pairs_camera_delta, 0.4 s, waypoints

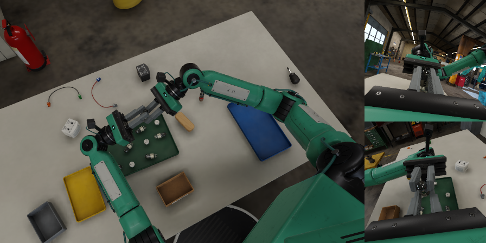R -123 -14 933, -73 65 22, -53 -74 41, 18. L -128 -30 900, 83 -55 -14, 44 78 -45, 18. Camera 1067, 3 -39 -92

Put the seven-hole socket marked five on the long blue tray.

R: position x=+0 y=-1 z=-2 rotation rx=-0.2 ry=-0.3 rz=+0.3 grip=-18 | L: position x=+3 y=-7 z=-7 rotation rx=-0.5 ry=-0.4 rz=+0.0 grip=-17
